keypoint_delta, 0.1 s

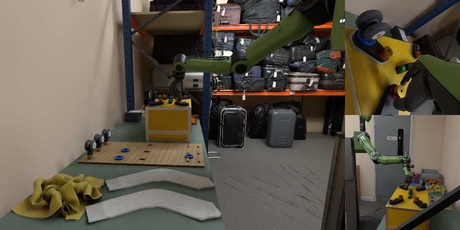R 28 152 1191, 29 94 17, -51 0 86, 19, tips 15 23 124, 15 71 126, 6 43 74, -10 40 66. Base. Camera 391, 0 20 98, 100 0 0

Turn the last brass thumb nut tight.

R500502501497500503502501495t500500500i500500500m500500500r500500500 B500500500
